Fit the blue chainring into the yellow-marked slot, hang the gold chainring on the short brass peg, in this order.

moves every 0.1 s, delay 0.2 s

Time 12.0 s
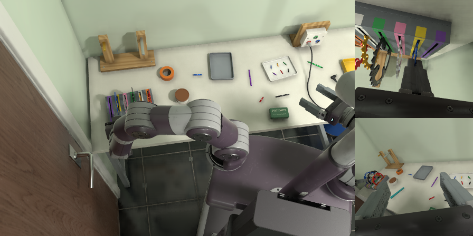C565 R614777405430521569572522566094e652697358 L443821402483557580402500479002e478724354

hold
hold
hold
L501499500
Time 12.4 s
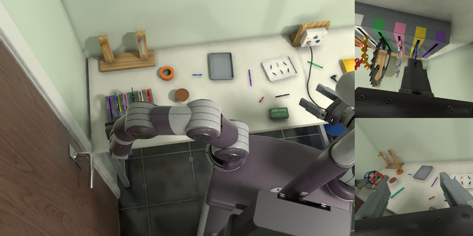C565 R614777405430521569572522566094e652697358 L443821402483558580402500479002e478724353

hold
L501499500500500500513
hold
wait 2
L502498497
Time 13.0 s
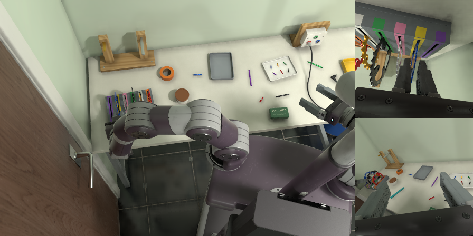C565 R614777405430521569572522566094e652697358 L443821402483558580402500479015e478724354

L503496491
L505494483
L507492474
L511491470
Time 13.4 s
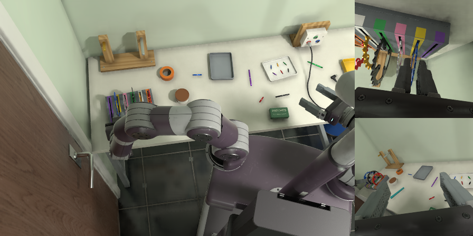C565 R614777405430521569572522566094e652697358 L443820401483558580402500479015e479723352

L518491470499500500500
L527495480498500499500
L537501497496501499500
L541506509496501499500
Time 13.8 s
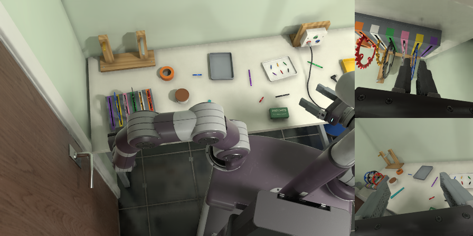C565 R614777405430521569572522566094e652697358 L448817389482558580402500478015e481719344

L539506512496500499500
L531505510496500499500
L523503508
L514502504499501500500
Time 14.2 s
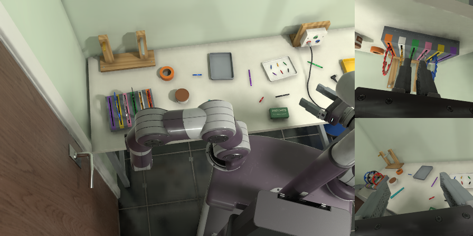C565 R614777405431521569572522566094e652697358 L462819389483562577402500478015e487716346

hold
hold
hold
hold
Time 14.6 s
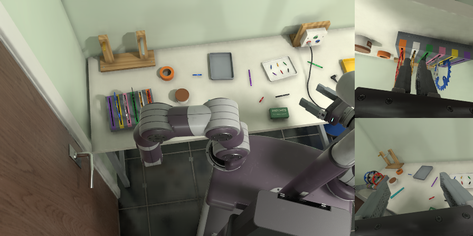C565 R615777405430521569572522566094e652697358 L471820392484564575402500479015e489715348

L500501506
L498503513501500500500
L497505520
L496506524501500500500
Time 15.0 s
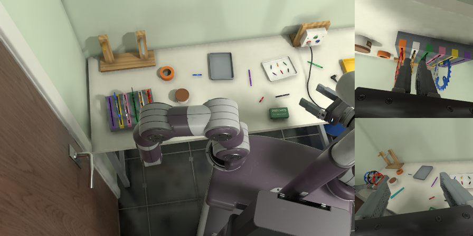C565 R615777405430521569572522566094e652697358 L470820393484564575402500479015e489715349

L495506526
L496506524
L497505518
L498503513
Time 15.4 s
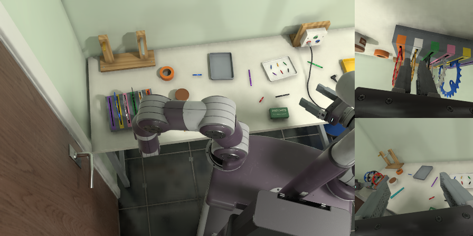C565 R614777405431521569572522566094e652696358 L468823403484563576402501479015e487719357

L499501506
hold
L501499500
hold
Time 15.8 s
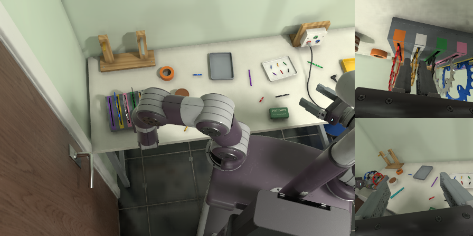C565 R614777405430521569572522566094e652696358 L467825409484563576402501479015e487721362

L501499500500500501485
hold
hold
hold
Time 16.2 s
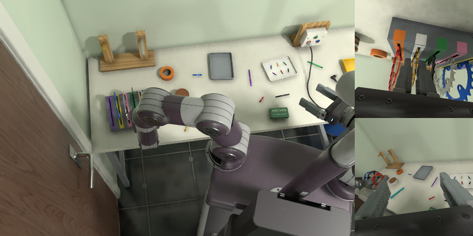C565 R614777405430521569572522566094e652697358 L467825409483563576402500479002e487721362

L501498499
L501492499
L501485500500500499500
L500476501
L500468502
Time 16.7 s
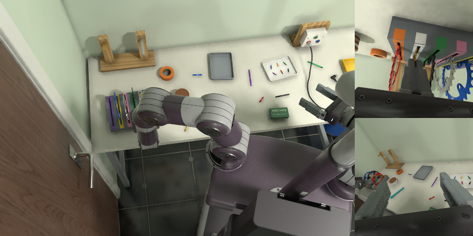C565 R614777405430521569572522566094e652697358 L467824409484563576402500479002e487720362

L500459505
L499452508
L498448511
L496447513500498500500
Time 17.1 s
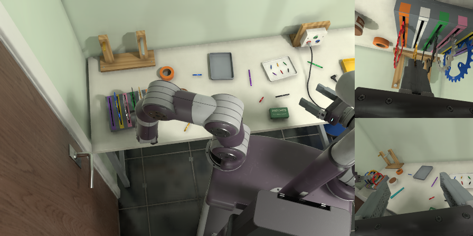C565 R614777405430521569572522566094e652697358 L467811410484564575402500478002e493708361

L490457521500491499500
L483470528499483498500
L479486531498477498500
L478499530498475498500
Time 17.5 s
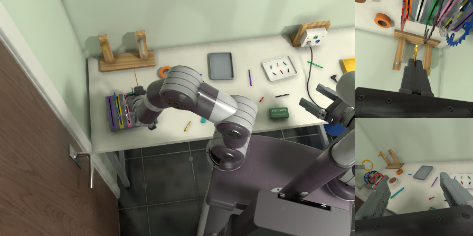C565 R615777405431521569572522566094e652697358 L464790416479564574404501472002e505692362

L478506528498474498500
L479507526497473499500
L484506521498477499500
L490505517499483498500
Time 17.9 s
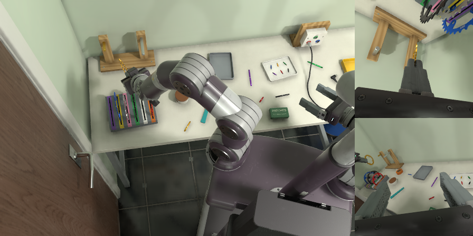C565 R615777405431521569572522566094e652696358 L454788429458567561420503441002e511693371

L491504515499486498500
L489505516498484499500
L484507520498479499500
L482509523497476498500
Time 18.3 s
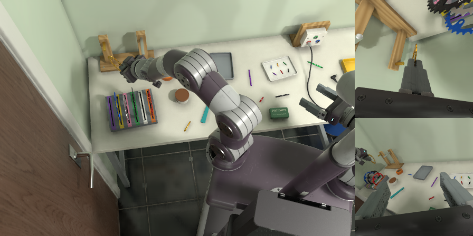C565 R615777405431521569572522566094e652696358 L449791438445570545439504421002e512699379

L483509524497474498500
L485508522497476498500
L488507519498480499500
L491505515499484499500
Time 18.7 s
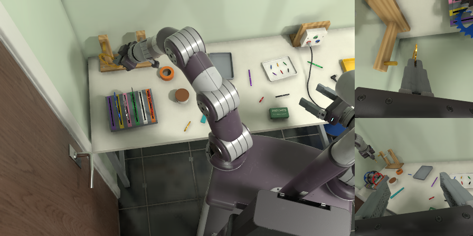C565 R614777405431521569572522566094e652697358 L441794448436573522470502405002e506701398

L494502510499488499500
L496501506500493500500
L498500502500497500500
hold
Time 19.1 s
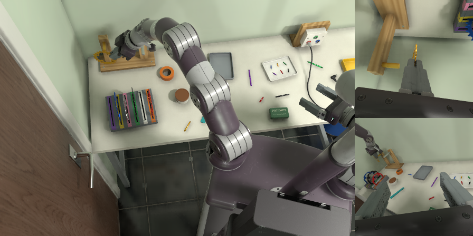C565 R614777405431521569572522566094e652696358 L437797455435576503495500400002e504711408

L501498499
L501498499
L500498501
L500498506
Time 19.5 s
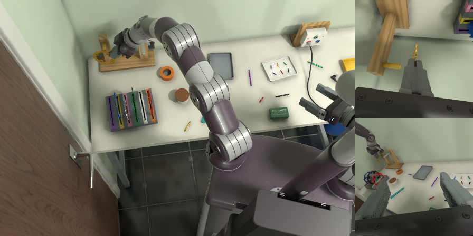C565 R614777405430521569572522566094e652697358 L436797456435576501497500400002e503712409

L500498512
L500497518
L500499520
L500501518501500501500
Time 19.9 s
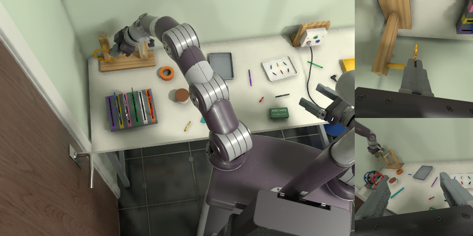C565 R614777405430521569572522566094e652697358 L436797459435576501497499400002e503714410

L500505513
L501507507
L502509501
L503507499
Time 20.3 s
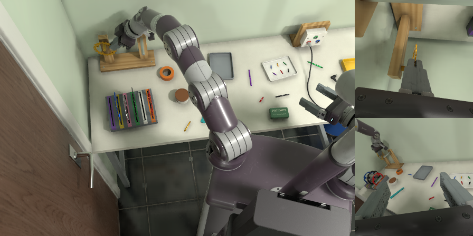C565 R614777405430521569572522566094e652696358 L435798467434575501498500400002e503721414

L502505499
L501502499
hold
hold
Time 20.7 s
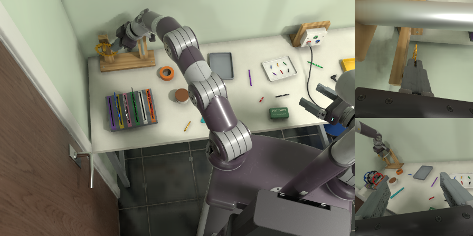C565 R614777405430521569572522566094e652696358 L436802468434575502497500400002e503724415

L501499498500500500518
hold
hold
hold
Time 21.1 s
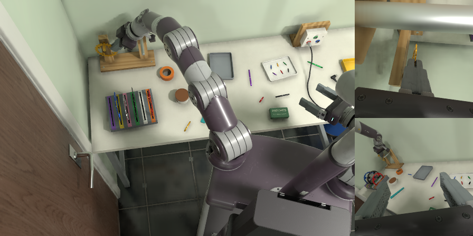C565 R614777405430521569572522566094e652697358 L436802468434575502497500400004e503724415

L502496499
L506492499
L511487499
L515482499
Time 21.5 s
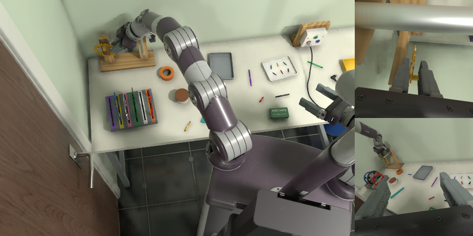C565 R614777405430521569572522566094e652697358 L436802468434575502497500400020e504723415

L517479496500501501500
L519477491500504502500
L517477483501507503500
L514480475501511505500
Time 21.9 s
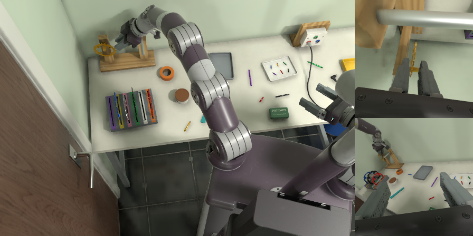C565 R614777405430521569572522566094e652697358 L442796467433575502497500400020e507716414

L512484470501514507500
L511486469502515507500
L511487471502514506500
L510489475501511505500
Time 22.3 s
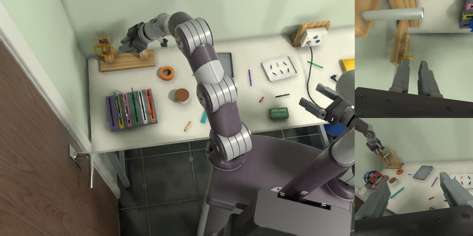C565 R614777405430521569572522566094e652697358 L448787458429569515481501402020e512701405

L508492481500509504500
L505494486500506503500
L503496491500504502500
hold
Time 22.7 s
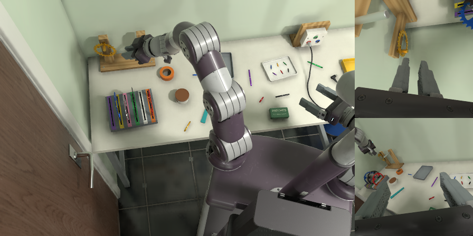C565 R615777405430521569572522566094e652697358 L452783448428563529463500407020e516693394

hold
L500499499
hold
hold
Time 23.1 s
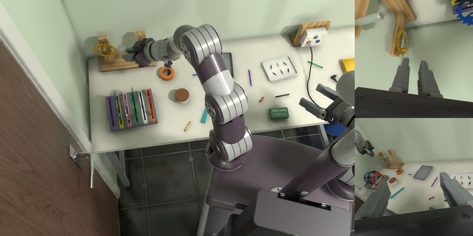C565 R615777405430521569572522566094e652697358 L453782446428561531460500408020e516692392

hold
L501499498
L501499497
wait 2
L500499499
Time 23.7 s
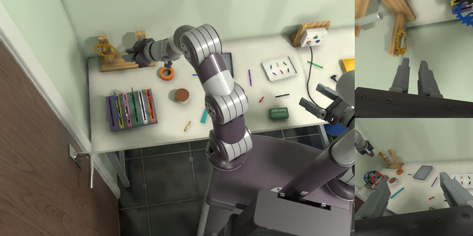C565 R615777405430521569572522566094e652697358 L453782445428561531460500408020e516692392

hold
hold
hold
hold
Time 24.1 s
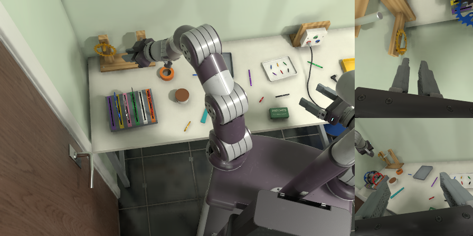C565 R615777405430521569572522566094e652697358 L453782445428561531460500408020e516692392

hold
hold
hold
hold
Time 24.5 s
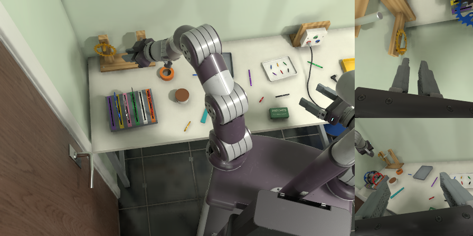C565 R615777405430521569572522566094e652697358 L453782445428561531460500408020e516692392

done
